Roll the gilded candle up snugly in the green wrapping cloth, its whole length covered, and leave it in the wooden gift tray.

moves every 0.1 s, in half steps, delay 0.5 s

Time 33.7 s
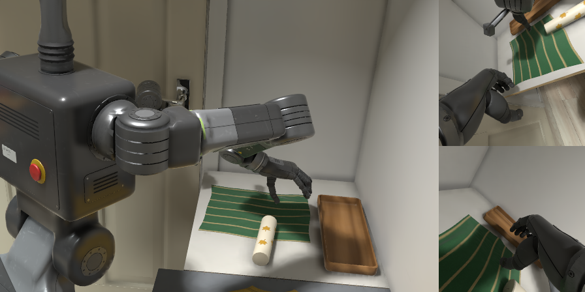C525 R555685562531595495595469503065t515507624i521587626m504586626r488587622l473590609e542603503 L479673592498600504402499482055t515488624i521418626m504418625r488417622l472415609e390665583

R476494464493512508500
hold
hold
R498500498
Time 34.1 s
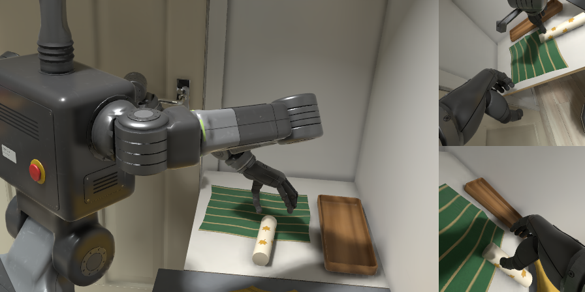C525 R542683543515597482597482486065t515507624i521587626m504586626r488587622l473590609e545600497 L475669589500600501401500484055t515488624i521418626m504418625r488417622l472415609e388665583

hold
R497502497
R499510496500502500500
R500522492
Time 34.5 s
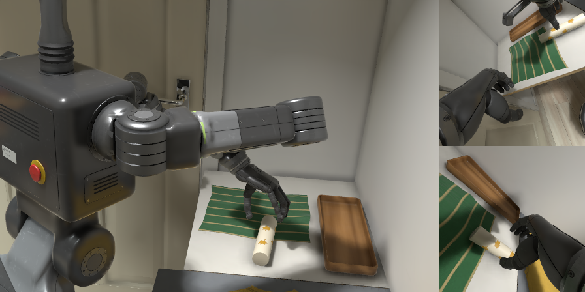C525 R538682537510597478597486480065t515507624i521587626m504586626r488587622l473590609e545601496 L475669589500600500401500484055t515488624i521418626m504418625r488417622l472415609e388665583

R502536489500504500500
R501542487
R501546487500504500500
R501542487
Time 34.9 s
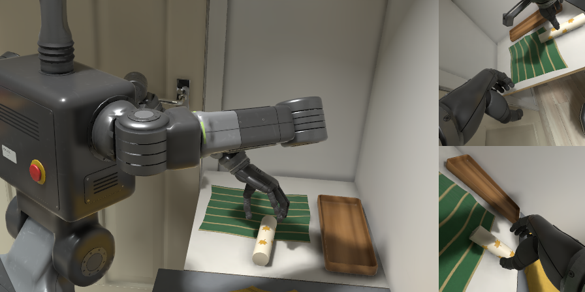C525 R538683537509597477597486479065t515507624i521587626m504586626r488587622l473590609e545601496 L475669589500600500401500484055t515488624i521418626m504418625r488417622l472415609e388665583

R501538487
R502530491
R501522494
R499512496
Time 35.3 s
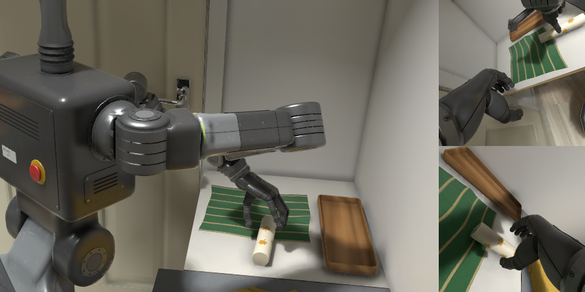C525 R538690535509597477596486477065t515507624i521587626m504586626r488587622l473590609e545606496 L475669589500600500401500484055t515488624i521418626m504418625r488417622l472415609e388665583

hold
hold
hold
Rt500505500i500496500m500495500r500495500l500496500
